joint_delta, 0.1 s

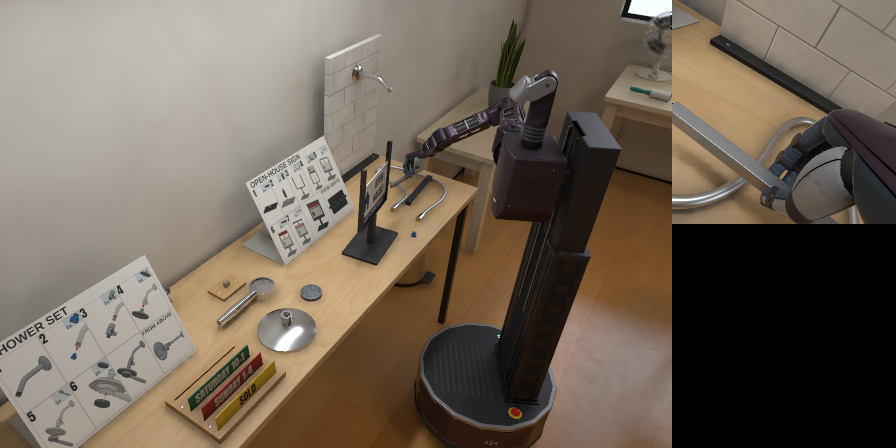R joints 92 106 -122 111 47 -29 67, 350 -468 66, 12 20 -97, 85 -52 0, 7, tips 14 29 105, 18 50 106, 3 49 105, -10 47 102, -23 46 92. Torso joints 629. Base. Camera 491 1464 1161, 6 -81 -58, -100 -9 3

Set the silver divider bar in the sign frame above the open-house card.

R475520619542598418424493t500514495i499491497m500497499r499499500l500500500 B500500500
